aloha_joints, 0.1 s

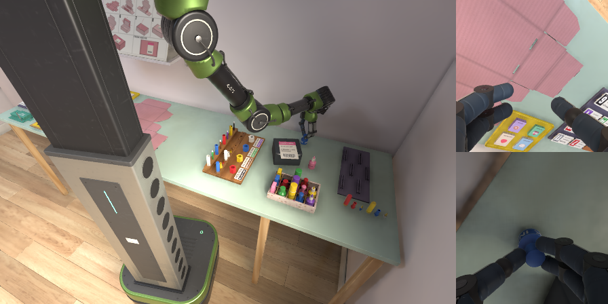R joints 53 28 66 34 -90 97, 455 -640 54, -8 -6 -100, -85 -52 10, 11, tips 0 -14 145, 12 12 146, -12 16 146. L joints 18 -8 132 -50 -101 -108, 378 428 194, 17 23 -96, -28 94 17, 39, tips 0 29 145, 12 -27 146, -12 -27 146. Torso joints 651. Base. Camera -541 -443 792, 73 15 -67, 19 -98 -1
[0.315, -0.134, 2.297, -0.878, -1.758, -1.891, 0.31, 0.000, 0.029, 0.145, 0.012, -0.027, 0.146, -0.012, -0.027, 0.146, 0.928, 0.487, 1.149, 0.596, -1.565, 1.685, 0.09, 0.000, -0.014, 0.145, 0.012, 0.012, 0.146, -0.012, 0.016, 0.146, 0.651, 0.000, 0.000, 0.000]

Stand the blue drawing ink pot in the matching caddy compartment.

[0.316, -0.134, 2.297, -0.878, -1.758, -1.891, 0.31, 0.000, 0.029, 0.145, 0.012, -0.028, 0.146, -0.012, -0.028, 0.146, 0.928, 0.486, 1.164, 0.596, -1.576, 1.693, 0.00, 0.000, 0.006, 0.134, 0.012, -0.004, 0.139, -0.012, -0.002, 0.139, 0.651, 0.000, 0.000, 0.000]
